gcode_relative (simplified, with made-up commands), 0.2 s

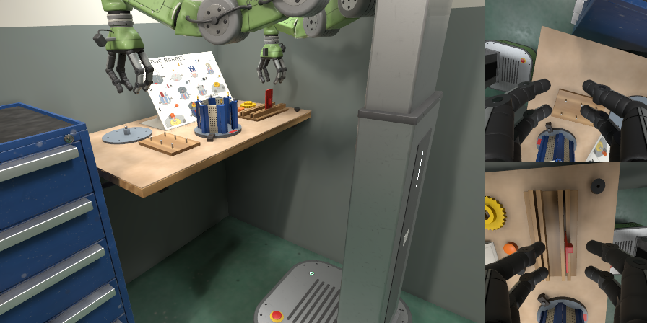R 503 -379 952, 0 0 -100, -100 5 0, 49, tips 18 -33 147, 18 32 147, -18 32 146, -18 -32 146. L 487 309 1036, -1 0 -100, 97 24 -1, 38, tips 18 27 146, 18 -27 146, -18 -26 146, -18 27 147. Base. Camera -286 790 1179, 59 -71 -40, -78 -63 -4

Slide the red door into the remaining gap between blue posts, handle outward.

T1 G91 G1 X0.1 Y1.5 Z0.2 A0.0 B0.0 C0.0 S48.6
T2 G91 G1 X0.0 Y0.0 Z0.0 A0.0 B0.0 C0.0 S38.2
